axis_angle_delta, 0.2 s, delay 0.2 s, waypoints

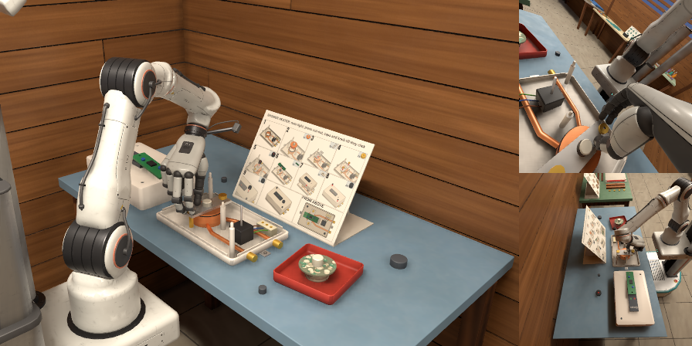R 440 173 78, 0 -2 -100, -90 -43 1, 37, tips 21 36 177, 34 94 178, 9 95 178, -14 57 93, -30 55 84. Base. Camera -384 -929 787, 64 65 -41, 72 -70 2

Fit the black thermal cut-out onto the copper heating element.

position: -0.1 0.0 0.1; rotation: 0.92 0.26 0.30 0.3; gripper: 3.4; thumb: 0.0 0.2 0.0; index: 0.0 0.0 0.0; middle: 0.0 -0.1 0.0; ring: 0.0 0.0 0.0; little: 0.0 0.0 0.1
base: 0.0 0.0 0.0
